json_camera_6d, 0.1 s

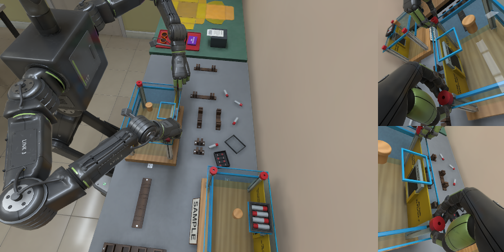R -82 45 783, -3 55 83, 65 -62 44, 19, tips 15 28 124, 23 64 124, 5 61 124, -10 40 59, -21 41 53. L -53 -187 935, -1 54 84, -13 -84 53, 18, tips 15 -28 124, 24 -64 126, 5 -60 125, -10 -40 60, -21 -39 55. Base. Camera 892, 3 -55 -83
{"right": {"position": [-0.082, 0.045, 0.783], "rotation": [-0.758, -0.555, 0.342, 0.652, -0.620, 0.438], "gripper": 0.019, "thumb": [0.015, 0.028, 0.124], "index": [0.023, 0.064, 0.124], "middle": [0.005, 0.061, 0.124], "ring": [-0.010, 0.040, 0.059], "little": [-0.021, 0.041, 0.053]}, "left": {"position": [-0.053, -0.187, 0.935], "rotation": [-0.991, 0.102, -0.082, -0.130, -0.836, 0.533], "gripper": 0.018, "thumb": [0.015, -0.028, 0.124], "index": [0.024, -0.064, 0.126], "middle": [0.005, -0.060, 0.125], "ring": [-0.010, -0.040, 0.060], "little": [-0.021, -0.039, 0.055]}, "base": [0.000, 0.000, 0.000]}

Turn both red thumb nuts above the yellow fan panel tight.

{"right": {"position": [-0.082, 0.045, 0.784], "rotation": [-0.504, -0.729, 0.463, 0.863, -0.405, 0.303], "gripper": 0.005, "thumb": [0.017, 0.046, 0.119], "index": [0.022, 0.057, 0.123], "middle": [0.006, 0.053, 0.121], "ring": [-0.010, 0.040, 0.058], "little": [-0.021, 0.041, 0.052]}, "left": {"position": [-0.054, -0.187, 0.936], "rotation": [-0.966, -0.228, 0.125, 0.260, -0.809, 0.528], "gripper": 0.004, "thumb": [0.017, -0.046, 0.118], "index": [0.022, -0.050, 0.122], "middle": [0.005, -0.053, 0.122], "ring": [-0.010, -0.041, 0.057], "little": [-0.021, -0.040, 0.053]}, "base": [0.000, 0.000, 0.000]}
